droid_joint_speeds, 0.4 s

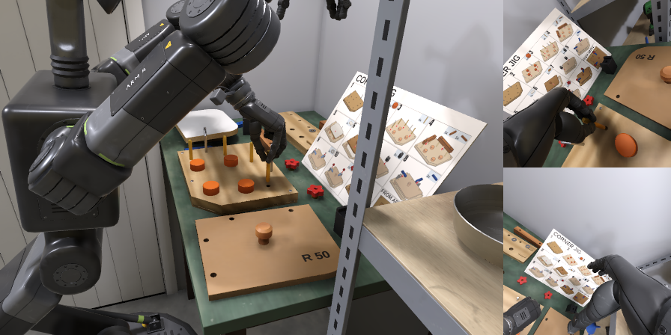R joints 140 18 -78 68 -90 105 -129, 492 -78 433, 0 0 -100, 100 0 0, 96, tips 15 -12 123, 21 106 124, 4 106 125, -13 107 122, -28 104 102. L joints 129 21 -107 118 75 -57 75, 433 -37 113, 3 -2 -100, -87 50 -4, 0, tips 16 -39 124, 24 -51 125, 6 -54 125, -10 -43 56, -22 -41 51. Torso joints 210. Base. Camera 159 -761 492, 27 84 -47, 95 -30 1

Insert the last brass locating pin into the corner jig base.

[0.00, 0.00, 0.00, 0.00, 0.00, 0.00, 0.00, 0.00, 0.000, 0.000, 0.000, 0.000, 0.000, 0.000, 0.000, 0.000, 0.000, 0.000, 0.000, 0.000, 0.000, 0.000, 0.000, -0.02, -0.01, -0.01, 0.01, -0.04, 0.00, 0.03, 1.00, 0.000, 0.000, 0.000, 0.000, 0.000, 0.000, 0.000, 0.000, 0.000, 0.000, 0.000, -0.002, 0.000, 0.000, 0.000, 0.000, 0.000, 0.000, 0.000]
